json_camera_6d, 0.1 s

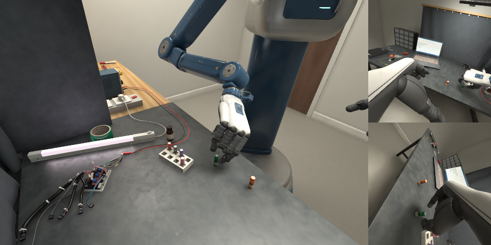R 119 105 654, -46 83 32, 29 48 -83, 24, tips 22 34 176, 22 98 178, 9 61 106, -14 57 94, -30 56 85. L 510 -8 536, -71 43 56, 35 -48 81, 136, tips 21 15 175, 30 -148 177, 6 -149 178, -18 -150 173, -40 -147 146. Camera 515, 1 -83 -56
{"right": {"position": [0.119, 0.105, 0.654], "rotation": [0.839, 0.289, 0.462, 0.290, 0.482, -0.827], "gripper": 0.024, "thumb": [0.022, 0.034, 0.176], "index": [0.022, 0.098, 0.178], "middle": [0.009, 0.061, 0.106], "ring": [-0.014, 0.057, 0.094], "little": [-0.030, 0.056, 0.085]}, "left": {"position": [0.510, -0.008, 0.536], "rotation": [-0.617, -0.764, -0.189, 0.346, -0.479, 0.807], "gripper": 0.136, "thumb": [0.021, 0.015, 0.175], "index": [0.030, -0.148, 0.177], "middle": [0.006, -0.149, 0.178], "ring": [-0.018, -0.150, 0.173], "little": [-0.040, -0.147, 0.146]}}

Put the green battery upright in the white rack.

{"right": {"position": [0.119, 0.115, 0.661], "rotation": [0.838, 0.289, 0.462, 0.291, 0.480, -0.828], "gripper": 0.019, "thumb": [0.022, 0.037, 0.176], "index": [0.022, 0.094, 0.178], "middle": [0.009, 0.062, 0.106], "ring": [-0.014, 0.057, 0.093], "little": [-0.030, 0.056, 0.084]}, "left": {"position": [0.510, -0.007, 0.536], "rotation": [-0.617, -0.764, -0.188, 0.346, -0.479, 0.807], "gripper": 0.136, "thumb": [0.021, 0.015, 0.175], "index": [0.030, -0.148, 0.177], "middle": [0.006, -0.149, 0.178], "ring": [-0.018, -0.150, 0.173], "little": [-0.040, -0.147, 0.146]}}
